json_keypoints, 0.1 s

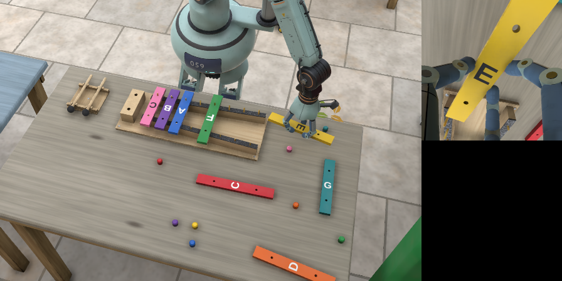R 301 405 71, 1 1 -100, 97 -23 0, 38, tips 0 -31 147, 21 14 145, -21 14 145. Base. Camera 1268 356 1235, -58 -15 -80, -26 97 0
{"arm": {"points": [300.7, 404.0, 190.5, 273.0, 411.4, 70.4, 329.9, 398.0, 70.6], "thumb": [0.0, -30.8, 146.8], "index": [21.0, 14.4, 145.2], "middle": [-21.2, 14.0, 145.2]}, "base": [0.0, 0.0, 0.000]}

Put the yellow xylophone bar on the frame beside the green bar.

{"arm": {"points": [304.9, 349.3, 209.5, 285.7, 360.6, 89.5, 323.8, 338.7, 89.5], "thumb": [0.0, -19.3, 143.3], "index": [19.0, 6.4, 143.2], "middle": [-19.1, 5.2, 143.2]}}
